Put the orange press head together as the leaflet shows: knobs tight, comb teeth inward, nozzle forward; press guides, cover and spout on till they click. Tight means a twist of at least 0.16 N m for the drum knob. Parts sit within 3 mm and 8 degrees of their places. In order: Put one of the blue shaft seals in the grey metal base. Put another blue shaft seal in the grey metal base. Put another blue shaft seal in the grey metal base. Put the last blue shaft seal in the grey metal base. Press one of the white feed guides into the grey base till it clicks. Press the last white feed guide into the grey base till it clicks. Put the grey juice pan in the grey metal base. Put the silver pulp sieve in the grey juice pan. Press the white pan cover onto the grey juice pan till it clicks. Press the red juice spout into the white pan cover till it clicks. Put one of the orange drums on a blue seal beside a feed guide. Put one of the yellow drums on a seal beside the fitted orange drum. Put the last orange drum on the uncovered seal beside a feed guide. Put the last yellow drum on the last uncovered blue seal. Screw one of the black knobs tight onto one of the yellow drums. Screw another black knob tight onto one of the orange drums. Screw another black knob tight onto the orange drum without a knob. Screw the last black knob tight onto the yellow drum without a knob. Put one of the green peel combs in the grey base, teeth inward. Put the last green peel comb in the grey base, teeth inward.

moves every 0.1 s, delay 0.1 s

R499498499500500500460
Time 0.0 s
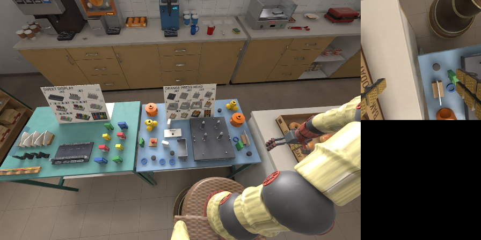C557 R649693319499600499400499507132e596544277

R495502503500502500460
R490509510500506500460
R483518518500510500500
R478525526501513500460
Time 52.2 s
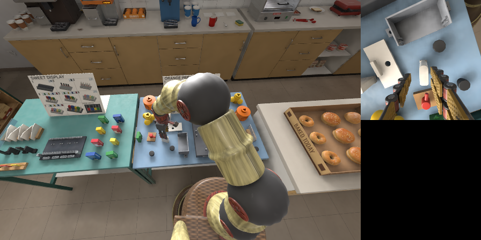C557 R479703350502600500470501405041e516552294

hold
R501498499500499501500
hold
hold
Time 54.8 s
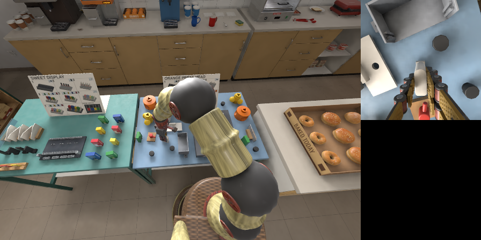C557 R478716350500600500470500405021e512560300

R505476502
R513465508500498500500
R523463515500497500500
R531467523500496500500
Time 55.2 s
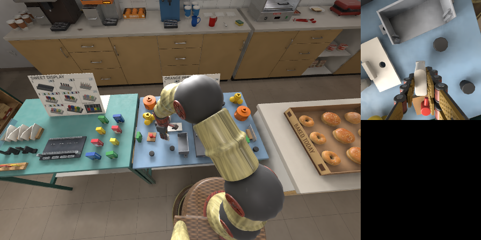C557 R480708351500600500471500404021e516555297

R536476527500495499500
R539486530500494499500
R541492531500494499500
R542496530500494499500
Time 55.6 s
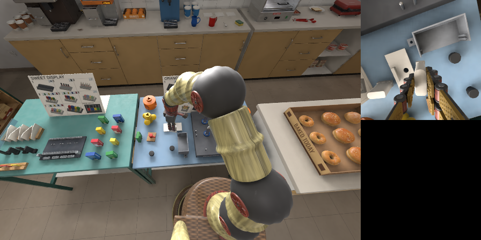C557 R494698362499600500478500403021e525551298

R542497531501494499500
R542498530501493499500
R542498531501493500500
R542499531501494500500
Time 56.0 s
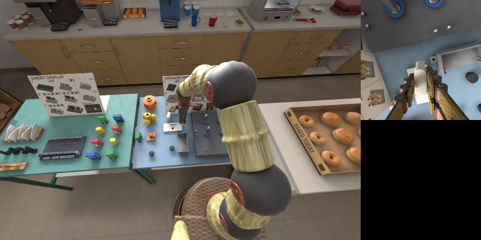C557 R511697375499600499487499401021e533553304

R542498531501494499500
R542498530501494499500
R541498530501494499500
R541498530501494499500
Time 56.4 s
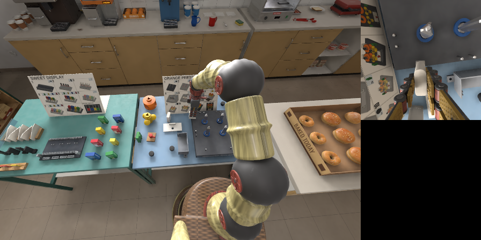C557 R529697388499600499496499400021e541556311

R539499529501494499500
R531503522501496500500
R520507513500497500500
R509505506
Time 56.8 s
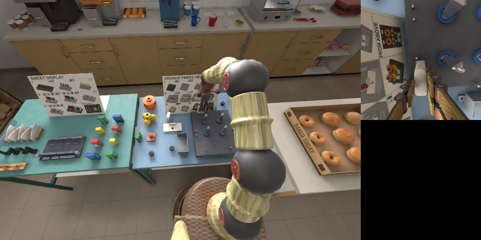C558 R544698400499600499504499400021e548562318

R503500501501500499500
hold
R500498498
hold
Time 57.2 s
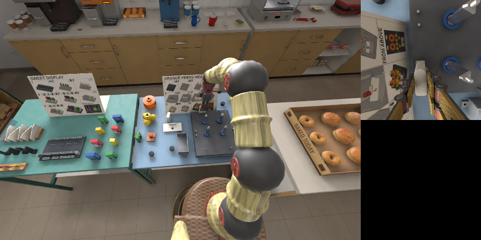C558 R546699402500600500505500400021e549563319

hold
hold
R501499499
hold
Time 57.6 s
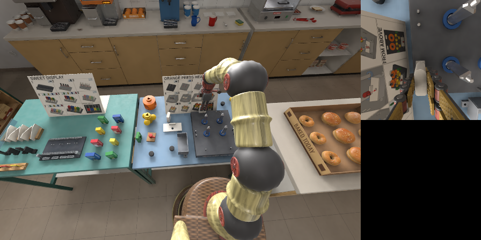C558 R546700402500600500505500400021e549563319

R501498499
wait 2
R501503499
R500508499
R500510498
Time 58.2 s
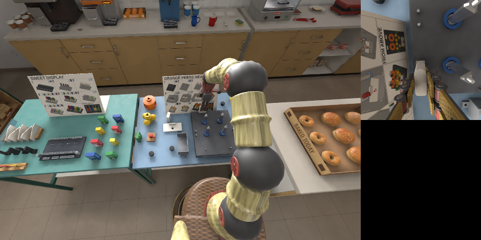C557 R546701402500600500505500400021e549564320

R501509499
R501510499
R501510499
R501507499
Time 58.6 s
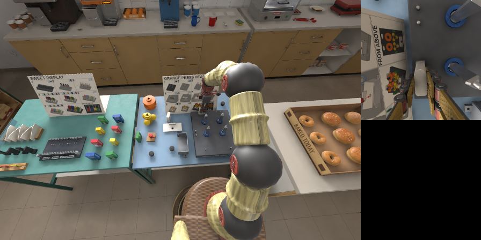C557 R546705402500600500505500400021e549566322

R501507499500500500500
hold
hold
R501502499
R501498499
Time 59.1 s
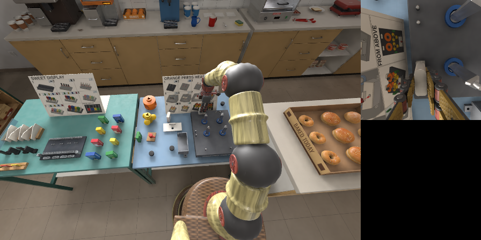C557 R546705403500600499505499400021e549567324

R501497499
hold
hold
R501500499
R501502499
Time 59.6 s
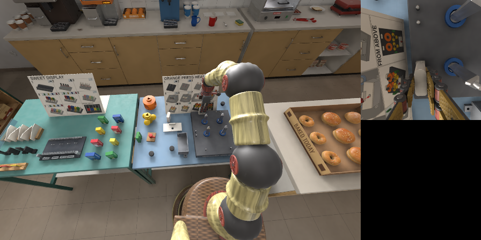C557 R546705402500600499505500400021e549566322

R501500499
R501499499500500500515
R501498499
hold
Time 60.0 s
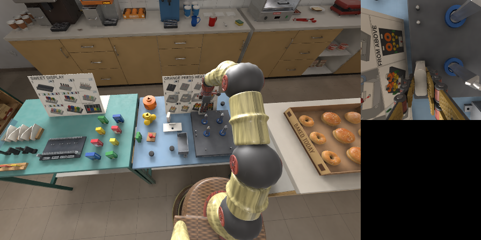C557 R546705402500600499505499400021e549567322

hold
hold
hold
hold
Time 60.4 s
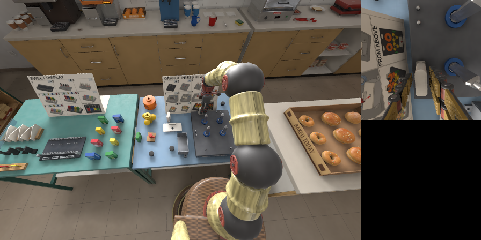C558 R546705402500600499505499400036e549566322

hold
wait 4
R500486498500500500506
R498474498500499500500
R489466498501493500500
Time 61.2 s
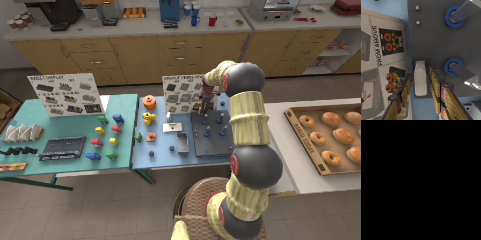C558 R546704401500600499505499400036e549566321

R477470495500485500500
R466481495500479500500
R460495494499476500500
R458504495499475500500
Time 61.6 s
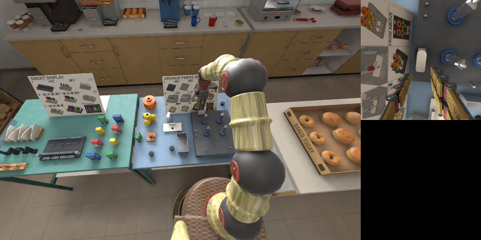C557 R537692401500600500524500403042e545560316

R459506495500475501500
R459507494500475501500
R459507493501474501500
R458507493501474501500
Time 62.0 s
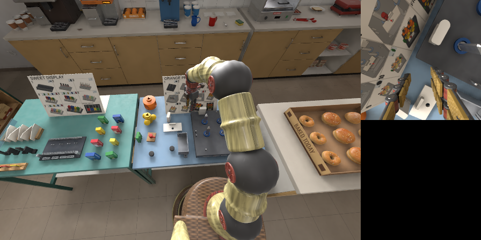C558 R519695399500600499558499418042e536561317

R458507493500475500500
R458507494500475500500
R458508494500475501500
R459507494500475501500
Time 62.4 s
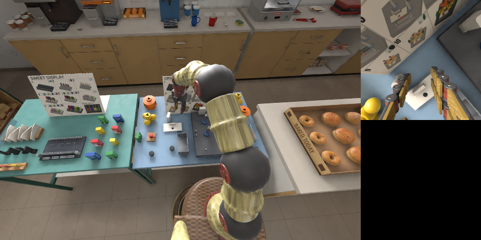C557 R501699397501600499584499446042e527565317

R461507493500476501500
R468505495501480501500
R477503496501486501500
R489500498501492501500
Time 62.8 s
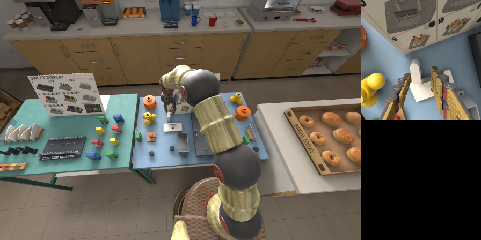C557 R485703395501600499597499478042e519569318

hold
R501498499
R501498499
R501500499
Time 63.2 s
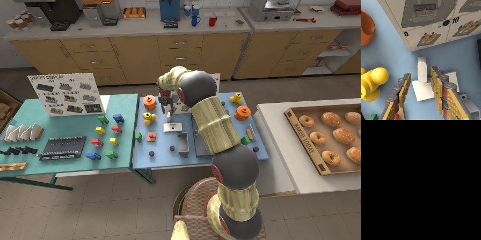C557 R482703395500600500599500485042e517569318

R502507499500501500500
R504515499
R504521499499501501500
R503522500500501501500
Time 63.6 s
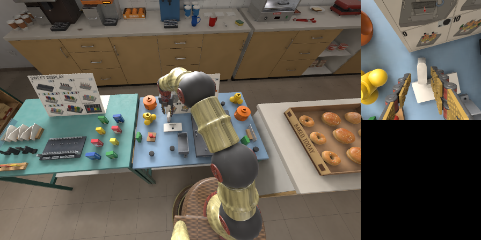C557 R482707395500600500599500484042e517572319

R502519499
R501514498
R500505499
R501500499
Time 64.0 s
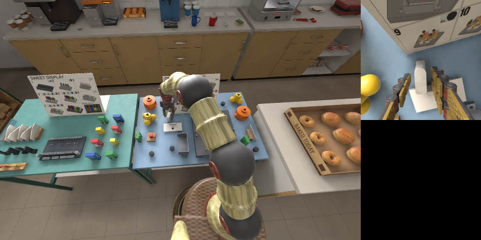C558 R483716395500600500599500483042e516577322

hold
R501498499500500500470
hold
R501498499
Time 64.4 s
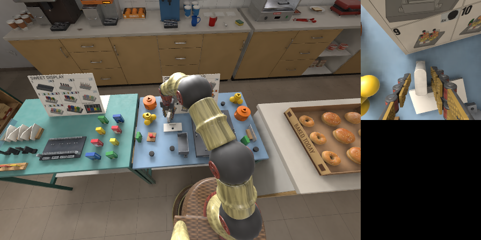C557 R483716395500600500599500483042e516577322

hold
hold
hold
hold
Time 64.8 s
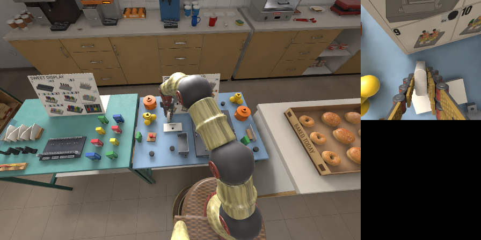C557 R483716395500600500599500483022e516577322

hold
hold
hold
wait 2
R502487499500501500500
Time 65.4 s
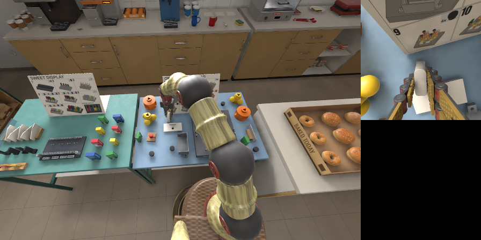C557 R483716395500600500599500483021e516577322

R506475499500502500500
R519466501500507500500
R533466501500513500500
R541468503500516500500
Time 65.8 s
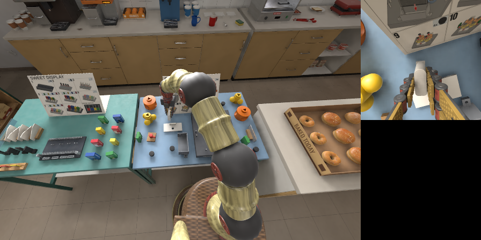C557 R487708395500600500598500478021e519571319

R545472504499517500500
R546475504499518500500
R546475504500518500500
R546474503500518499500
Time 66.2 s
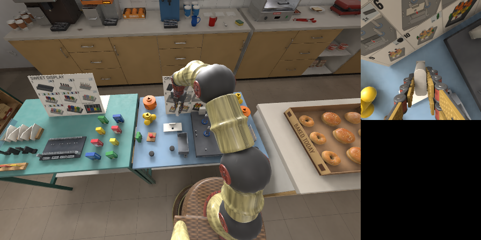C557 R504696397499600500589501455021e529563316

R546474502500518499500
R546477503500518499500
R546480503499518500500
R546485504499518500500
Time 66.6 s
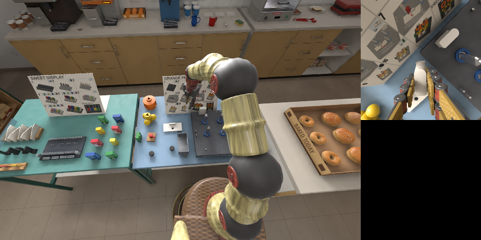C557 R523687399499600501574501433021e539556313

R546489504500518499500
R546494503500518499500
R546497503500518499500
R546499504500518500500
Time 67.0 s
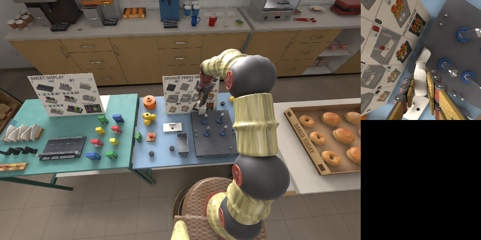C557 R542682400499600500553501415021e548555312

R546501504500518500500
R546508503500518499500
R545517503500518499500
R543525503501517499500
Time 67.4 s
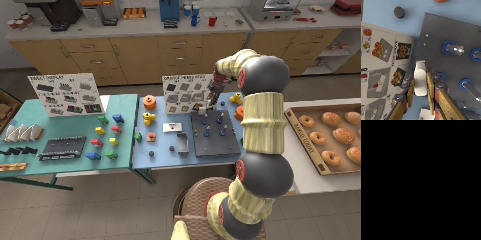C557 R561684402499600500529500404021e556556314

R538530503501515500500
R528527501501511500500
R517521500500506499500
R507510499
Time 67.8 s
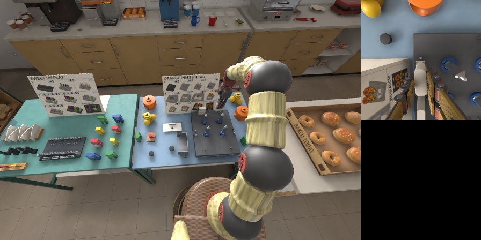C558 R576696403499600500507500400021e564564319

R501502499501501499500
hold
R499499498500500500500
hold
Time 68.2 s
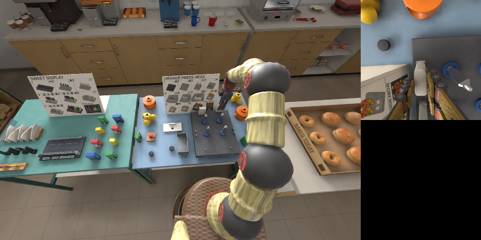C558 R579699403500600501505501400021e565565320

R499503499
R499507499499500500500
R499508498
R500506499
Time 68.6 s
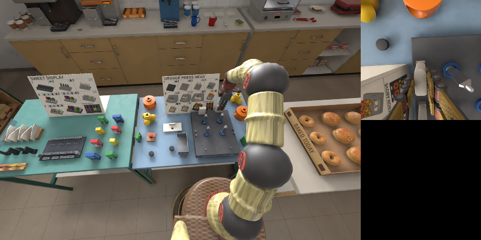C557 R578701404500600500505500400021e565567321

R500506498
R500508498
R500508498500500500500
R500508498
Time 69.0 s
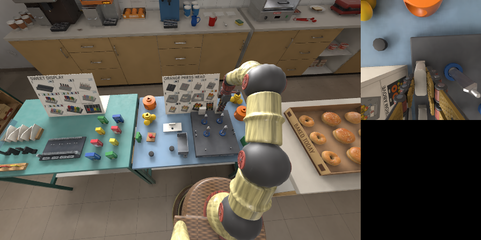C558 R578705403500600500505500400021e565568322

R500508498
hold
hold
R499503498
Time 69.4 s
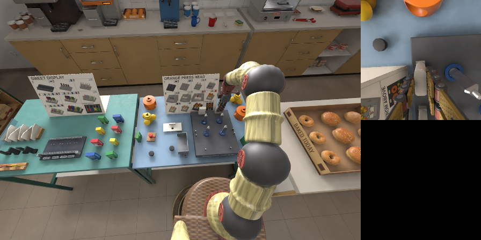C557 R578705405500600500505500400021e565569324

R499499498
R499498498
hold
hold
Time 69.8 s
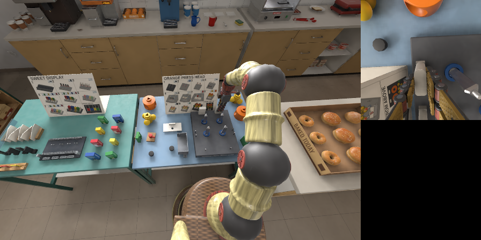C557 R578705404500600500505500400021e565569323

R500501498
R500503498
R499502498
R499500498499500500515
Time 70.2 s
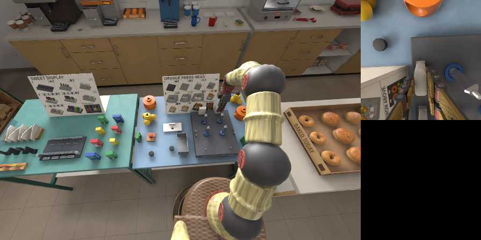C557 R578705404500600500505500400021e565569323

R499499498
hold
hold
R500499498500500500500
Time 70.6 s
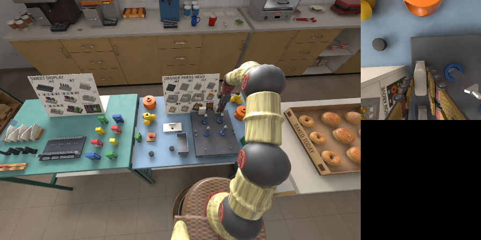C558 R578705403500600500505500400026e565569323

R501498499
hold
hold
hold
R500486499500500500481
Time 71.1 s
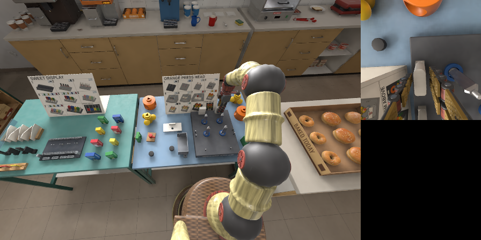C557 R578705403500600500505500400036e565569323

R499472498500501500500
R494458493501505500500
R487455484500509500500
R478461476500516500500
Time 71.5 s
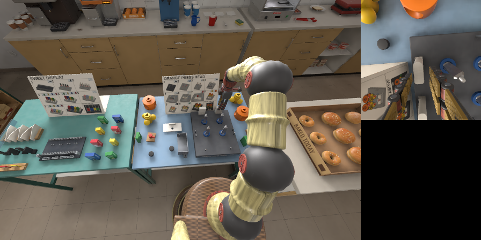C558 R576693401500600501500501400036e563563318

R471473469499521501500
R468487466499523501500
R468494467499524501500
R468499467499524501500
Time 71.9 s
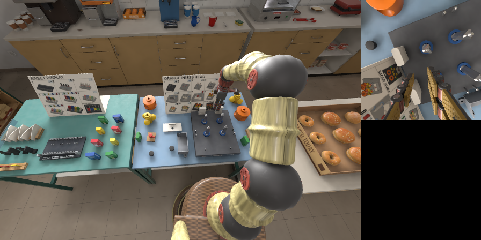C557 R564684390501600501470501404025e558551306

R469499467499523501500
R469499466499523501500
R468501465499524501500
R468507465499524501500
